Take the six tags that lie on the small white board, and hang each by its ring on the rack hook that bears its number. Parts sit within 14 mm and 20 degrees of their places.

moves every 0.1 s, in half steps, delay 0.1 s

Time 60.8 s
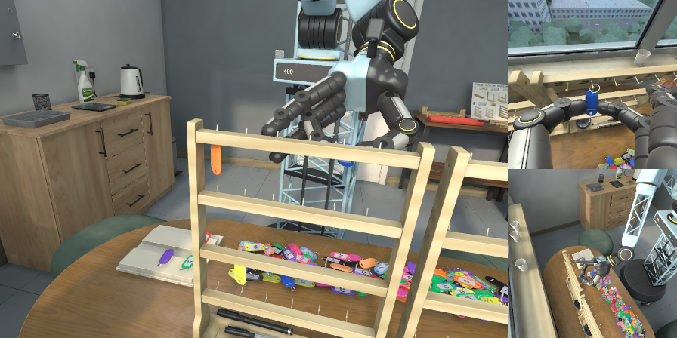C522 R531533348463554424410500544015t500479658i530600674m500517660r470601673e524406463

R493514490475504512500
R491512492479504510500
R491510495483502509500
R494506497489500506500
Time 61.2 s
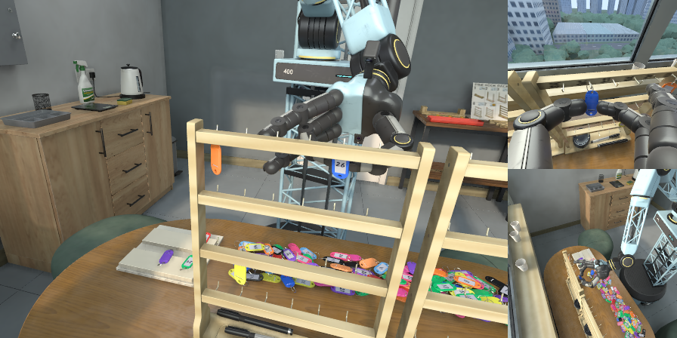C522 R529535346458538418411500546015t500479658i530600674m500517660r470601673e523414457

hold
hold
hold
hold
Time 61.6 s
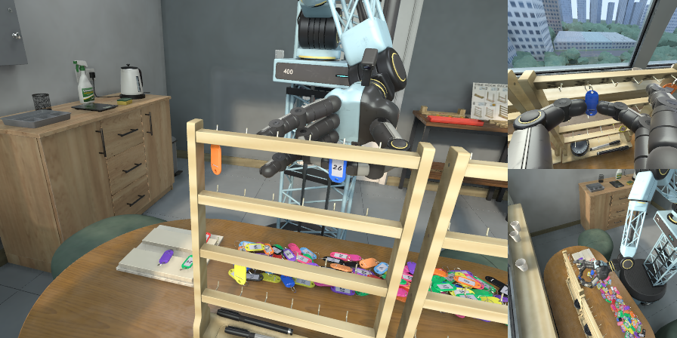C522 R529535346457534416411500545015t500479658i530600674m500517660r470601673e523416456

hold
hold
Rt500502499m500497499
Rt500501500m500499500
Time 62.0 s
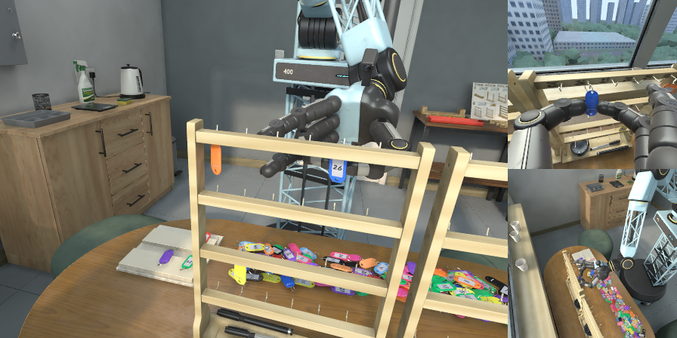C522 R529535346457534416411500545015t500479658i530600674m500517660r470601673e523416456

Rt500499500m500501500
hold
Rt500498500m500502500
Rt500496500i500509495m500504500r500509495
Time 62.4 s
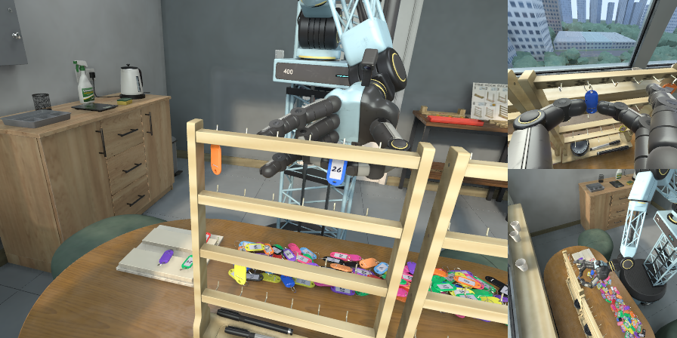C522 R529535346457534416411500545016t500478658i530600674m500518660r470601673e523416456

Rt500496500i500516490m500506500r500515490
Ri500516489r500516489
Ri500514490r500514490
Ri500511492r500509493
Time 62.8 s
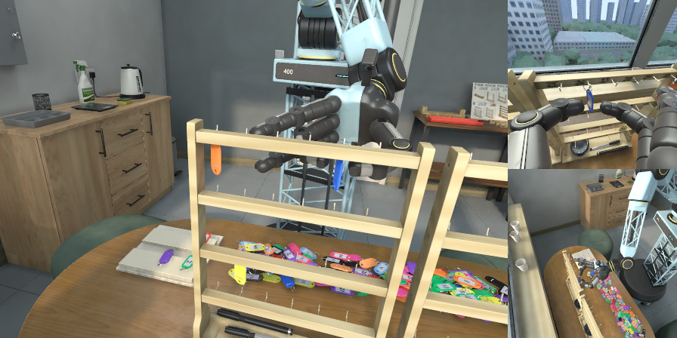C522 R529535346457534416411500545026t500475658i530619662m500523660r470619662e523416456

Rr500507495
R503500500i500503497r500504496
R506500500i500502498
R507500501i500503497
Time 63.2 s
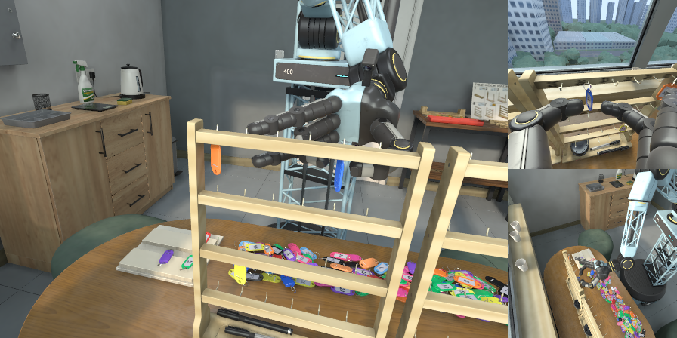C522 R530535345457534416411500545026t500474658i530621660m500524660r470622659e524416456

R504498504r500505496
R502498510i500504496r500505496
R497500511
R499500507
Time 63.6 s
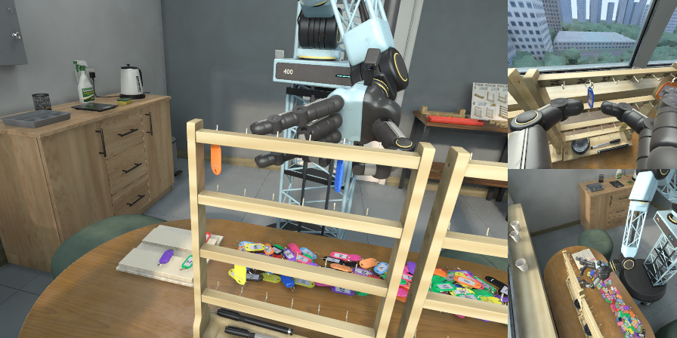C522 R530535347457534416411500545026t500474658i530622660m500524660r470624658e524415456

Ri500505496
hold
Ri500503497
R499500499
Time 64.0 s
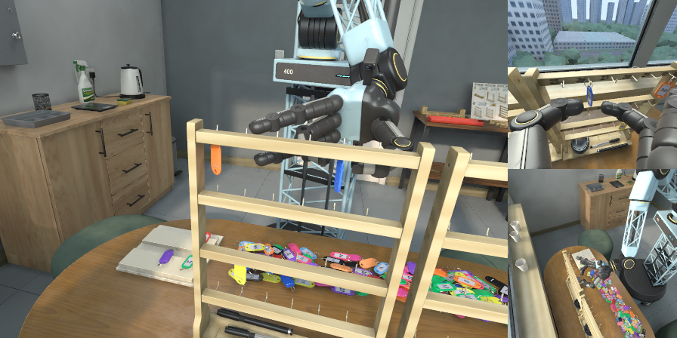C522 R530535347457534416411500545026t500474658i530625657m500524660r470625657e524415456

R497498494499498501500
R494496492496496502500
R491492489496494502500
R487492490496496502500
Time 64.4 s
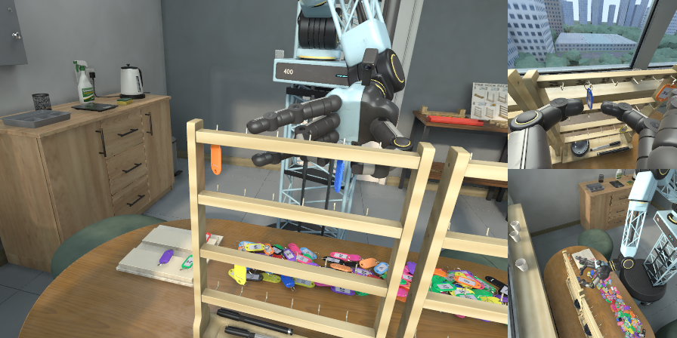C522 R529534345459532415410500543026t500474658i530625657m500524660r470625657e523416456

R484494496497504500500
R483500503500512500500
R485500505500514500500
R486500506500516500500
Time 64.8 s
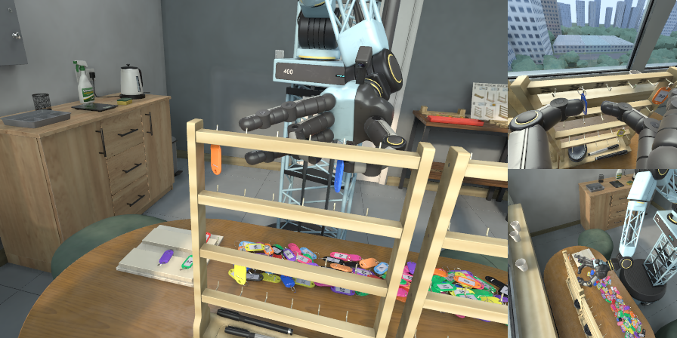C522 R526534345454531417413500548026t500474658i530625657m500524660r470625657e523416456

R487498505500522500500
R496500504500524500500
R503500506500520500500
R507500510501512501500
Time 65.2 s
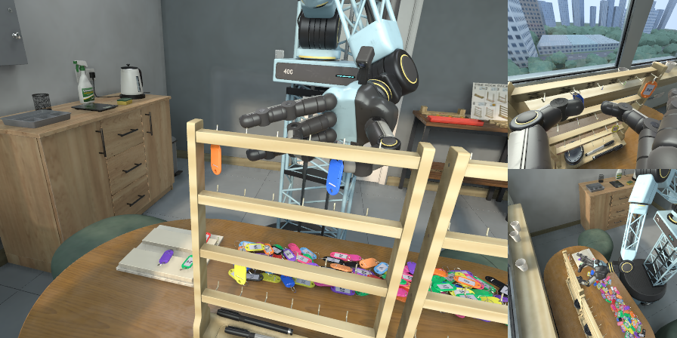C522 R524534347442531425421501561026t500474658i530625657m500524660r470625657e527418453

R520500514500506503500
R530500515
R527500509
R517500505
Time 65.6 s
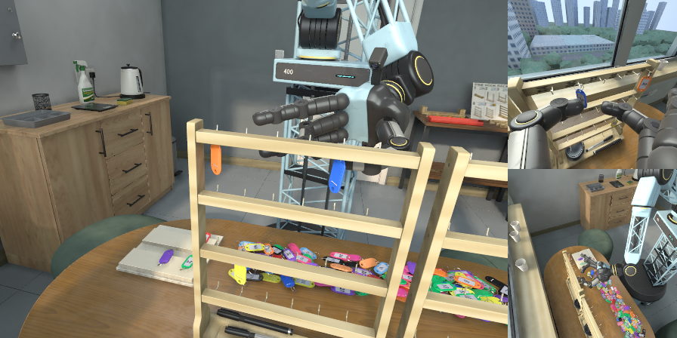C522 R529534349440531426422500563026t500474658i530625657m500524660r470625657e530418452

hold
R501500501
hold
hold
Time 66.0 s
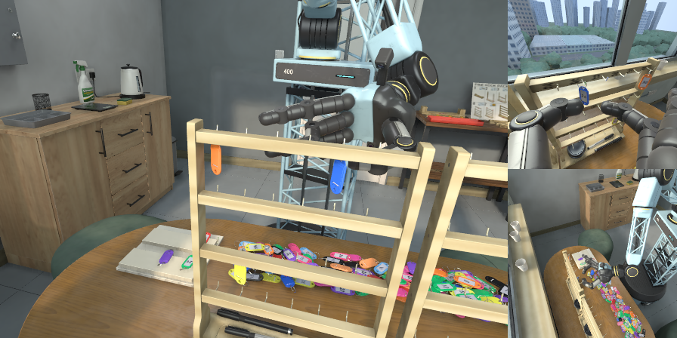C522 R530534350440531426422500563026t500474658i530625657m500524660r470625657e531418452

hold
hold
hold
R494498497
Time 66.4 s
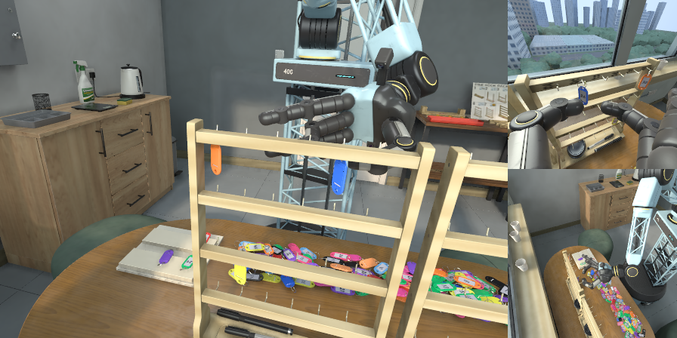C522 R530534350440530426422500563026t500474658i530625657m500524660r470625657e531418452

R487500496
R477500492
R471500489
R476500488
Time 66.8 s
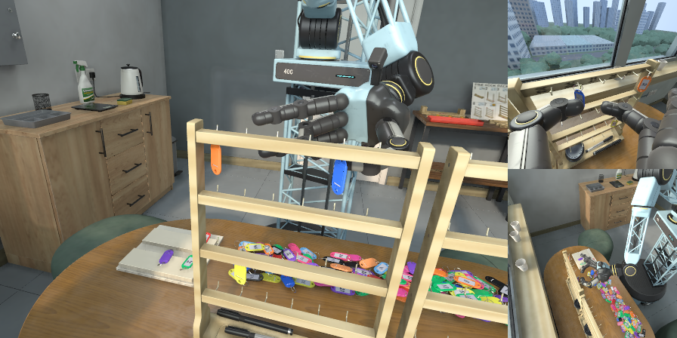C522 R525534348440530426422500563026t500474658i530625657m500524660r470625657e529418452

R486500489
R493500490
R497498494
R504498504
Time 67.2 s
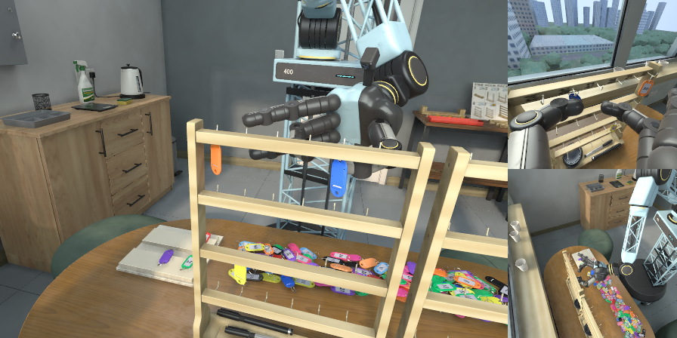C522 R523534346440531426422500563026t500474658i530625657m500524660r470625657e528419452

R510498512
R522500515
R529500513
R527500509
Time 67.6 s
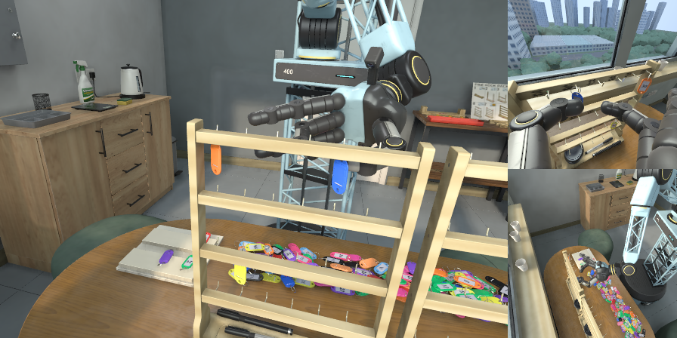C522 R527534349440531426422500563026t500474658i530625657m500524660r470625657e530418452

R519500507
R509500503
hold
hold
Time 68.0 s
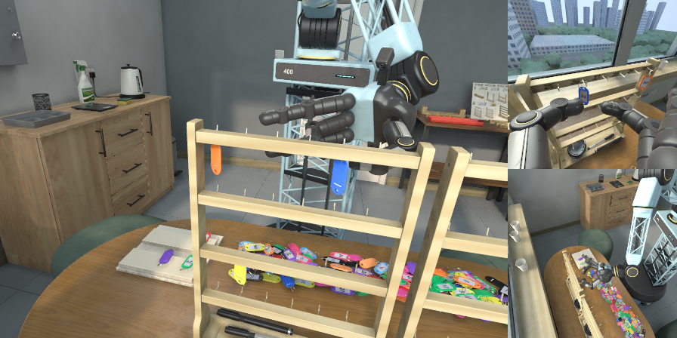C522 R530534349440530426422500563026t500474658i530625657m500524660r470625657e531418452

hold
R500498511503496497500
R503496525507492496500
R504494548513484495500
R502500565520478494500
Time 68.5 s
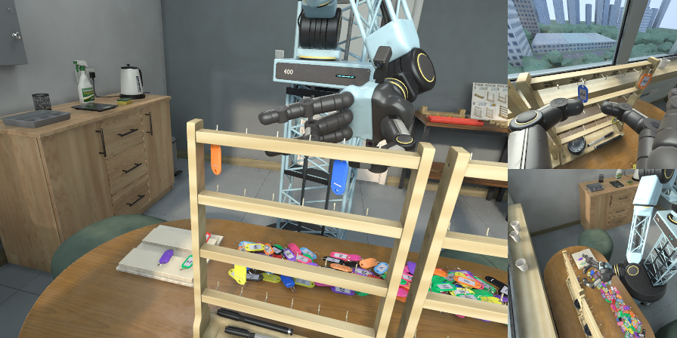C522 R531533353444534425420499560026t500474658i530625657m500524660r470625657e529413456

R478516567525472491500
R451530561529468489500
R426544549531466488500
R416552542531466488500
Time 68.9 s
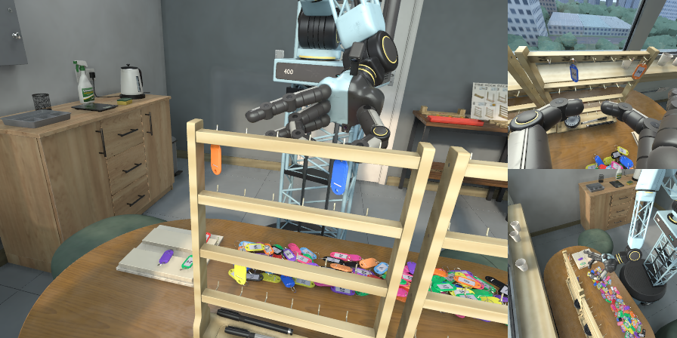C522 R525538366462551423409494541026t500474658i530625656m500524660r470625657e516404469

R413556539529466489500
R412556538529468489500
R412556538531474488500
R410556536532478489500
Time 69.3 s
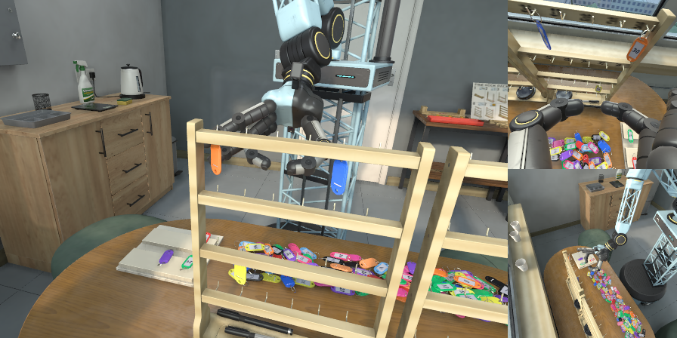C522 R507551374483569429402495519026t500474658i530625656m500524660r470625657e498404479

R412556535531482491500
R413556536531484491500
R413556536532490492500
R415556535532494495500
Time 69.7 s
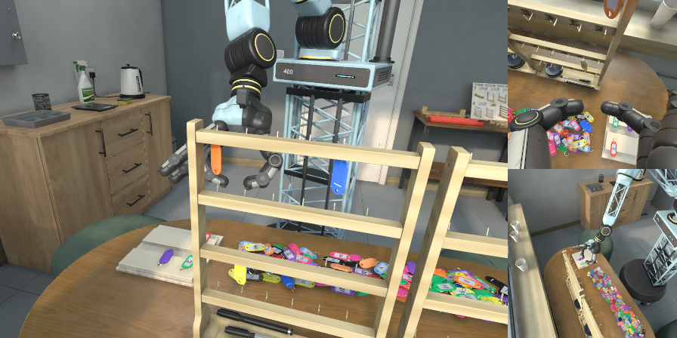C522 R489563382496584446400499505026t500474658i530625656m500524660r470625657e490409481

R419558533532496495500
R419558533531500496500
R416556533532504498500
R419558533533506501500
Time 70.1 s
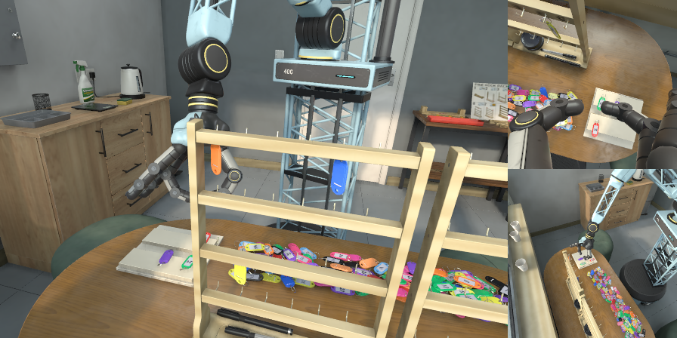C522 R471576390501594466400502504026t500474658i530625656m500524660r470625657e492417472

R424562530533508501500
R433568527533508501500
R450574518530506501500
R471576511526506502500
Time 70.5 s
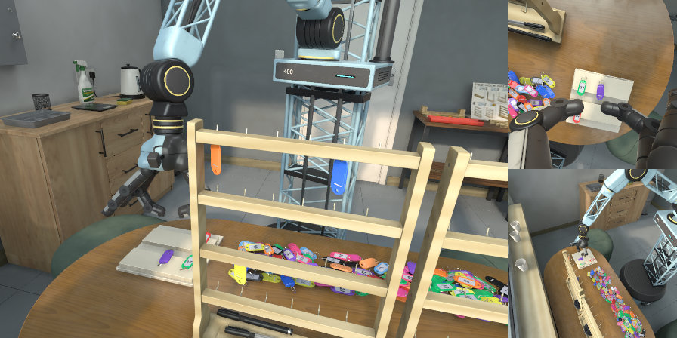C522 R455590397501599488400502509026t500474658i530625656m500524660r470625657e495432459

R486562503517504502500
R497540500510502504500
R500518500
R501506499501500501500
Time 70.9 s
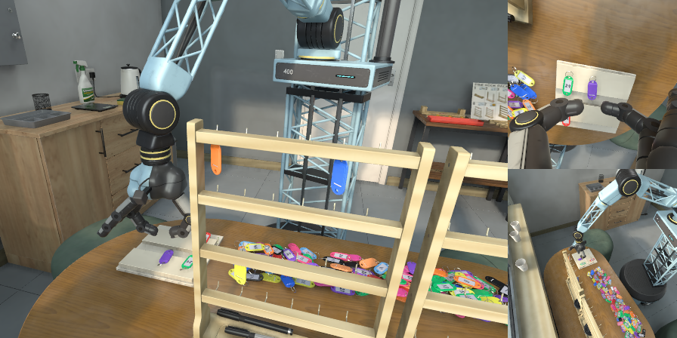C522 R453601398500600500401500512026t500474658i530625656m500524660r470625657e498442452

R500500500
hold
hold
R500510500
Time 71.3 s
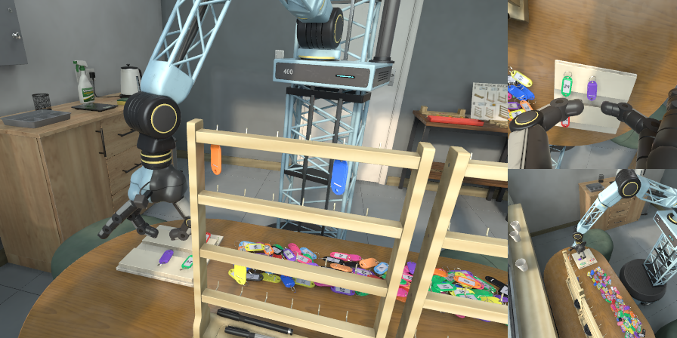C522 R453602398500600500401500512026t500474658i530625656m500524660r470625657e498442452

R500524500
R500542500
R500554500
R497550500
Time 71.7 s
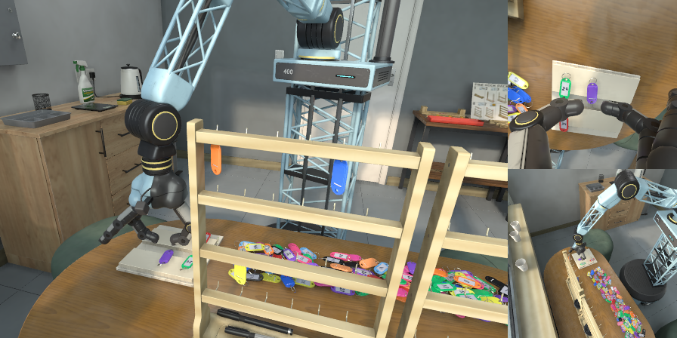C522 R453608397500600500401500512026t500474658i530625656m500524660r470625657e497449450

R499538501
R500524500
R501516501
hold
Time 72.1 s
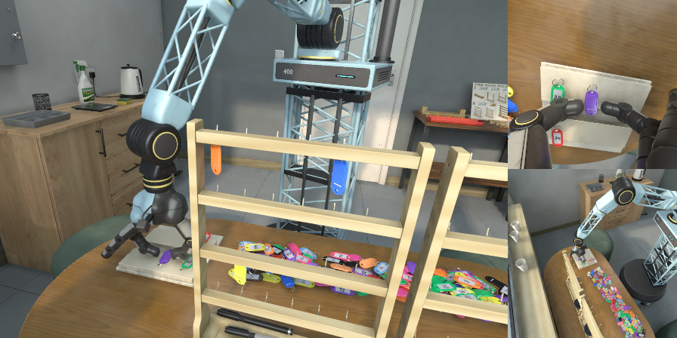C522 R452615397500600500401500512026t500474658i530625656m500523660r470625657e496454450

hold
Rt500503500m500497501
Rt500505500m500495501
hold
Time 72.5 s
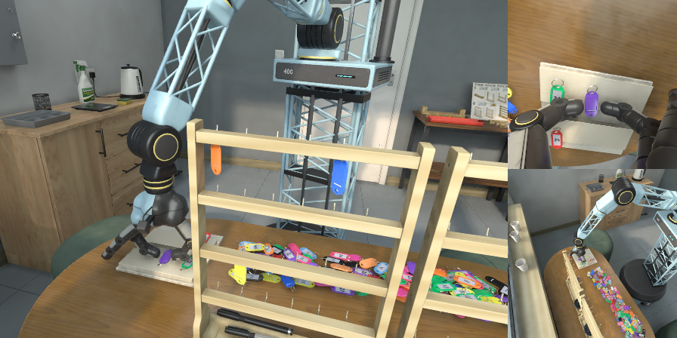C522 R452615397500600500401500512022t500476658i530625656m500522660r470625657e496454450

Rt500504500m500495500
Rt500503500m500495500
Rt500503500
Rt500499500m500499500
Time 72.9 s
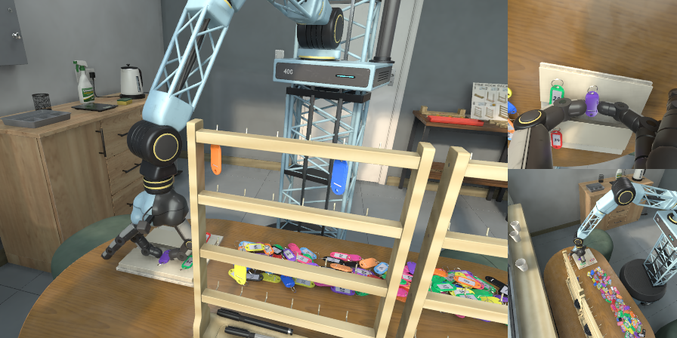C522 R452615397500600500401500512015t500479658i530625656m500518660r470625657e496454450

Rt500500499i500496504m500497498r500498502
R500506500t500501499i500493506m500496498r500493506
Rt500502499i500493506m500495498r500492507
R501496501i500492506r500492507
R501482501i500492506r500492506
